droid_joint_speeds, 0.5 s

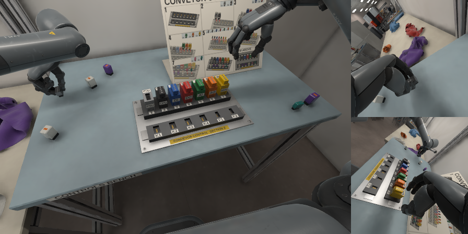R joints 44 76 -12 96 116 -97 -46, 534 -321 1050, 0 0 -100, 16 99 0, 42, tips 17 18 123, 26 76 124, 6 76 124, -13 40 66. L joints 90 58 -91 86 81 -107 144, 631 313 932, 0 0 -100, 19 -98 0, 11, tips 16 -32 123, 25 -60 125, 6 -60 124, -13 -42 57. Torso joints 568. Base. Camera 125 -14 1316, 60 -13 -79, -20 -98 0

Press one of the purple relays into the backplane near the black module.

[-1.21, 0.41, 0.88, 0.37, -0.13, 0.58, 0.57, 0.56, 0.000, 0.000, 0.000, 0.000, 0.000, 0.000, 0.000, 0.000, 0.000, 0.000, 0.000, 0.000, 0.76, -0.26, -0.60, 0.36, 0.70, 0.21, 0.40, 0.99, 0.000, 0.000, 0.000, 0.000, 0.000, 0.000, 0.000, 0.000, 0.000, 0.000, 0.000, 0.000, -0.003, 0.000, 0.000, -0.002]
